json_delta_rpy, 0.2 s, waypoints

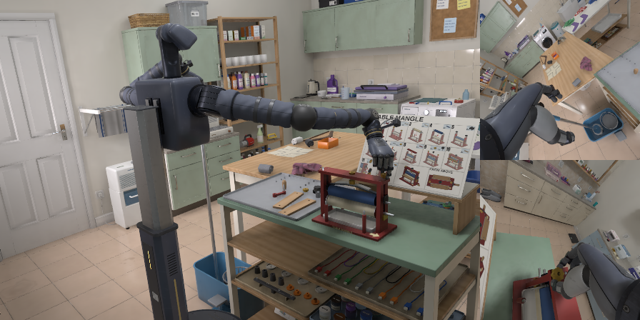R 472 -682 233, 0 0 -100, -59 -80 0, 13, tips 15 27 124, 15 64 125, 6 45 64, -10 42 57, -22 41 51. L 411 345 512, 0 1 -100, -100 0 0, 75, tips 15 -2 125, 24 -92 125, 6 -92 126, -10 -40 66, -21 -40 59. Base. Camera -815 -1355 701, 63 73 -26, 74 -67 -8

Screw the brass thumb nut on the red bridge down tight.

{"right": {"position": {"x": 0.0, "y": 0.9, "z": 0.5}, "rotation": {"roll": 0.0, "pitch": 0.0, "yaw": -14.7}, "grip": 0.15, "thumb": {"thumb_x": 0.5, "thumb_y": -1.5, "thumb_z": 0.0}, "index": {"index_x": -0.6, "index_y": 2.6, "index_z": 0.0}, "middle": {"middle_x": 0.0, "middle_y": 0.1, "middle_z": 1.2}, "ring": {"ring_x": -0.1, "ring_y": -0.4, "ring_z": 0.6}, "little": {"little_x": 0.2, "little_y": -0.5, "little_z": 0.6}}, "left": {"position": {"x": -0.5, "y": 0.4, "z": -0.7}, "rotation": {"roll": -0.2, "pitch": 0.0, "yaw": -0.1}, "thumb": {"thumb_x": 0.0, "thumb_y": 0.1, "thumb_z": 0.0}, "index": {"index_x": 0.0, "index_y": 0.0, "index_z": -0.1}, "middle": {"middle_x": 0.0, "middle_y": -0.2, "middle_z": 0.0}, "ring": {"ring_x": -0.1, "ring_y": 0.7, "ring_z": 0.7}, "little": {"little_x": -0.4, "little_y": 0.0, "little_z": -0.7}}}
